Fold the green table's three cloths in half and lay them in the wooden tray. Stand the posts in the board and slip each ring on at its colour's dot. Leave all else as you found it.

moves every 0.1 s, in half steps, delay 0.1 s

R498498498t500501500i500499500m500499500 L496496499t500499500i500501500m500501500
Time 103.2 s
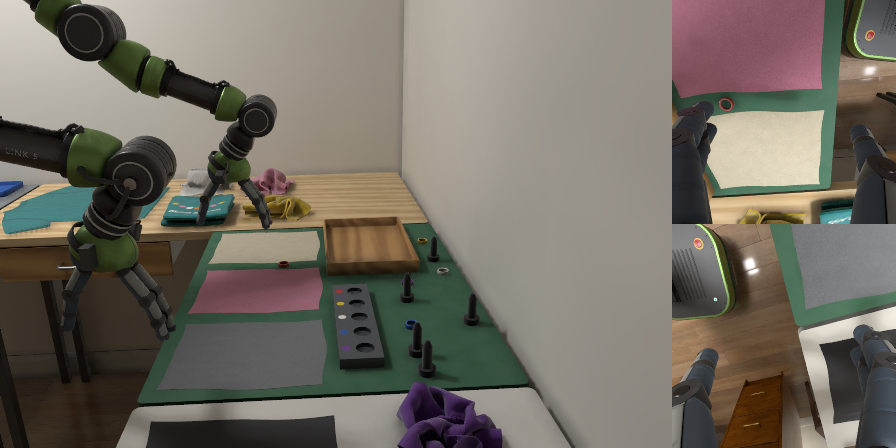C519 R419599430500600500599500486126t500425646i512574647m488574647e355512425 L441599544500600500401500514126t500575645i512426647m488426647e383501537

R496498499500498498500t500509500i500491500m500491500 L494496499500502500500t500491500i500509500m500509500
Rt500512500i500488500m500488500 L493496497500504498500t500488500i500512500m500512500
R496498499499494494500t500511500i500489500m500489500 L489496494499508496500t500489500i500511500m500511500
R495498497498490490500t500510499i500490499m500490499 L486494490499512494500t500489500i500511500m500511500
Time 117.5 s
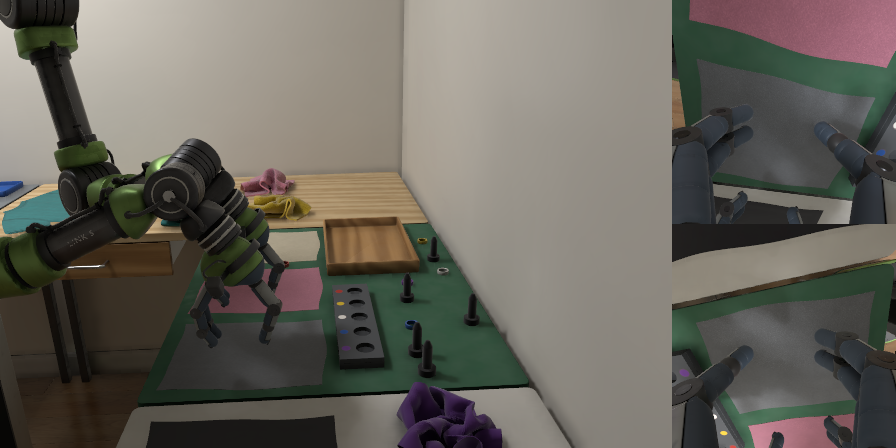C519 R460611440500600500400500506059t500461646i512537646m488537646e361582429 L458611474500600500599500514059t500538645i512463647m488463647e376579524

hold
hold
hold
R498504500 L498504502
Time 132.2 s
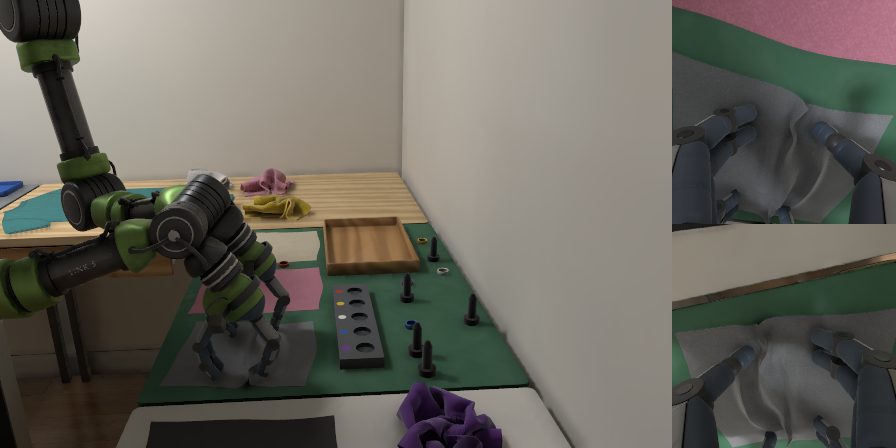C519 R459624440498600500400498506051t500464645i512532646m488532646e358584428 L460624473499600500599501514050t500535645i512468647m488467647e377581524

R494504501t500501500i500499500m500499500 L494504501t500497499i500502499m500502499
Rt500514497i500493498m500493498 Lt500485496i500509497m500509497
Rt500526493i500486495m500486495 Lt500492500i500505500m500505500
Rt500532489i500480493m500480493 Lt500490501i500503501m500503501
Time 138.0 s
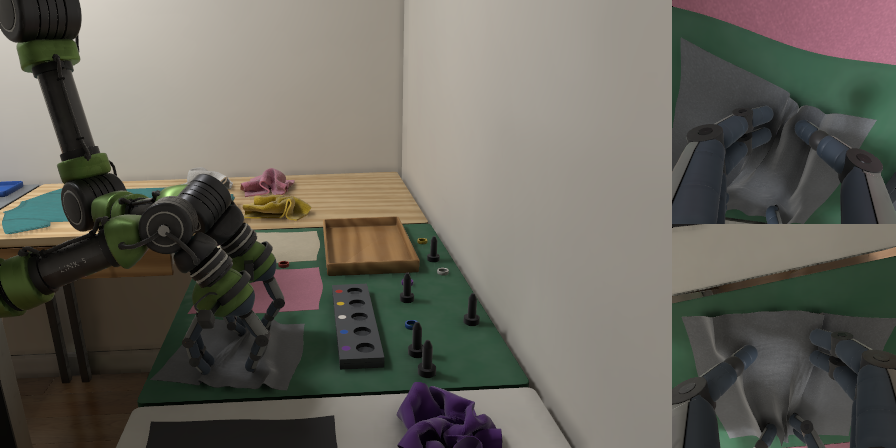C519 R454623441497600500400497505050t500465646i512533647m488532646e355584428 L459624473498600500599502514021t500519645i512481647m488481646e377581524

R496508501
Lt500501500
hold
hold
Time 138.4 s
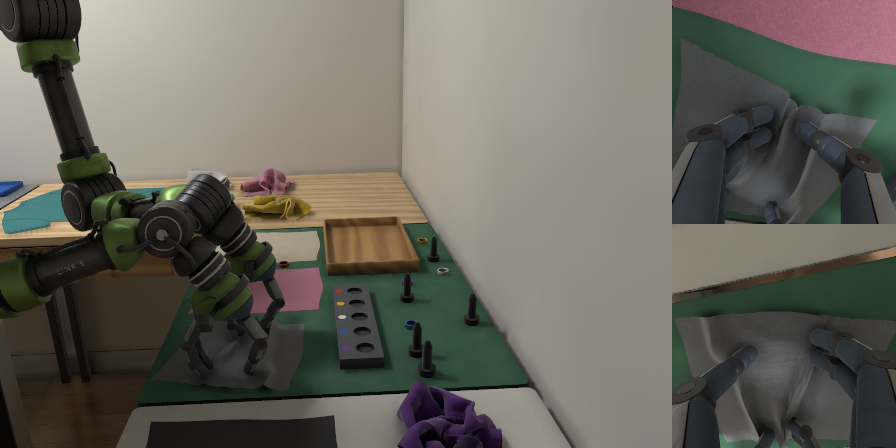C519 R454624441498600500400498505050t500465645i512533647m488532646e354584428 L459624473498600500599502514022t500520645i512481647m488481646e377581524

R500502500t500507500i500493500m500493500
R504502501t500512500i500488500m500489500
R506504501t500509500i500492500m500493500
R504504501t500512497i500492498m500492498
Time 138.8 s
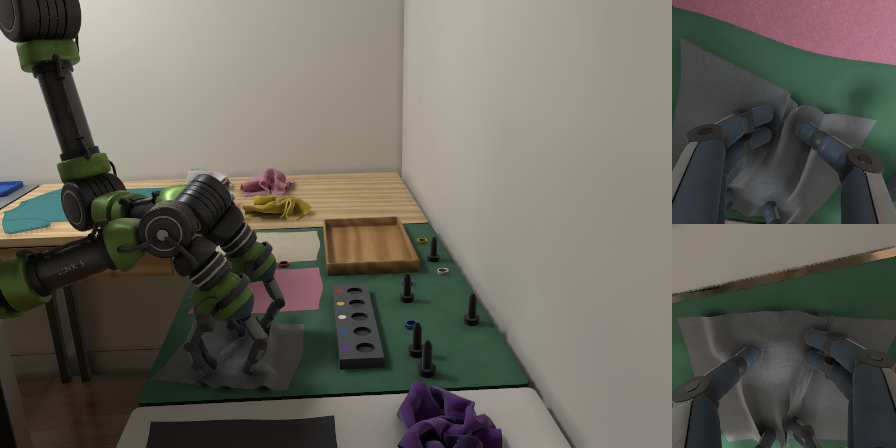C519 R455624441498600500400498505038t500471646i512526647m488525646e354584428 L459624473498600500599502514022t500520645i512481647m488481646e377581524

R504504499t500522492i500484495m500484495 Lt500501501
R504502499t500529487i500479492m500478492
R506500501t500522491i500482494m500482494
R506498501t500487506i500509504m500510504
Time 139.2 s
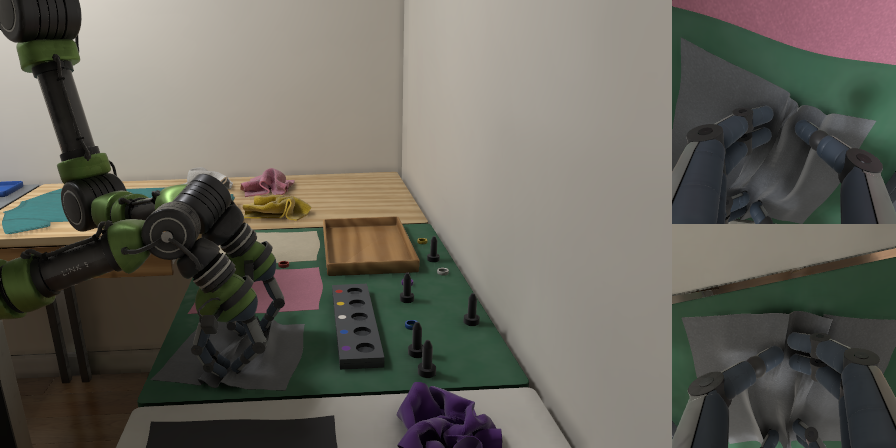C519 R456624441497600500400497505000t500496637i512508641m488508641e356584428 L459624473498600500599502514022t500520646i512481647m488481646e377581524

Rt500482509
Rt500479509
R500498500t500491503m500506502
Rt500493502i500504501
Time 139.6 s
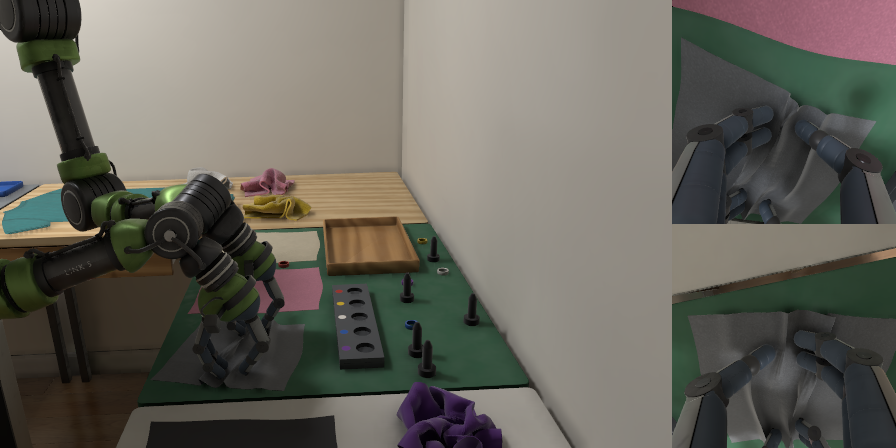C519 R456624441497600500400497505022t500481644i512520646m488520646e357584428 L459624473498600500599502514022t500520646i512481647m488481646e377581524

Rt500494502i500502501
R500500500t500494502i500501500 Lt500501500
Rt500493502
R498500500t500493502
Lt500501500
Rt500494502
Rt500488501i500506500m500506500
R500498502t500481500i500510500m500511500
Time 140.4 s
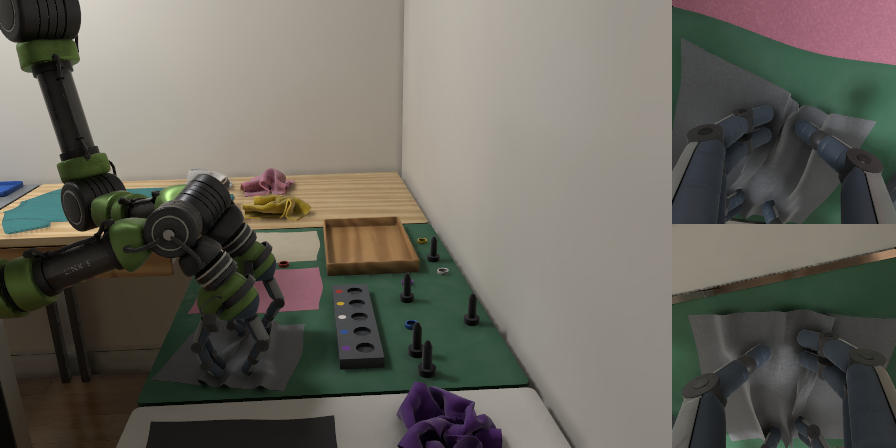C519 R456624441498600500400498505026t500478646i512521646m488521646e357584428 L459624473498600500599502514022t500520645i512481647m488481646e377581524

R498496502t500480500
R498492502500500498500t500484500i500506500m500506500
R494488503t500498500 L498498500
R492488501t500504500i500497500m500497500
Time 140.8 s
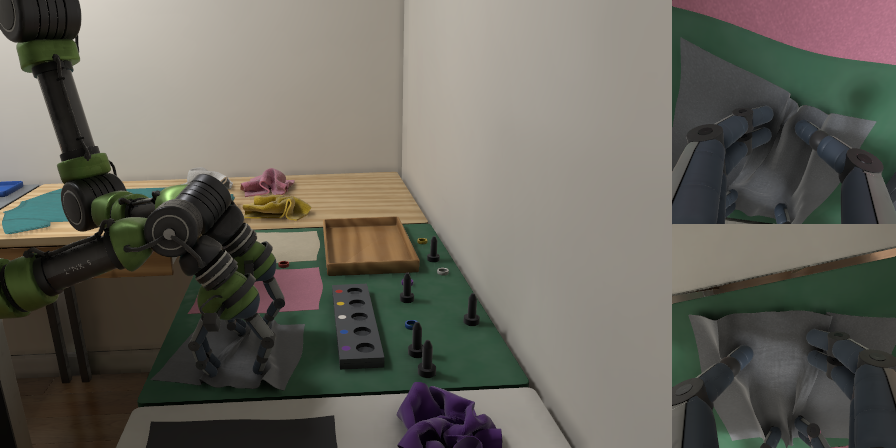C519 R456623441498600500400498505056t500458646i512531646m488531647e356584428 L459624473498600500599502514022t500519645i512481647m488481646e377581524

R488490502500500498500t500516497i500489498m500489498
R486494502t500525494i500482496m500482496
R484498502499500496500t500502500i500504500m500504500 Lt500499500
R484500502t500495502
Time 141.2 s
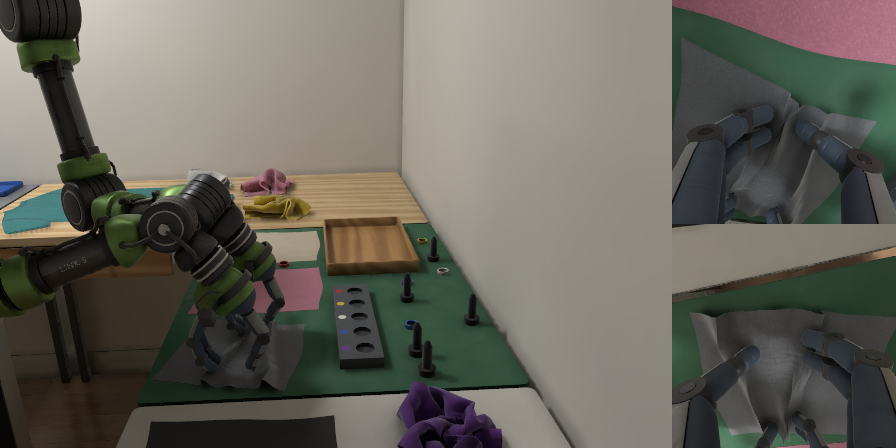C519 R455622441499600500400499505033t500472643i512522645m488522645e355584428 L459624473498600500599502514022t500520646i512481647m488481646e377581524

R486502502t500490503
R488504502
R492508501
R494512501
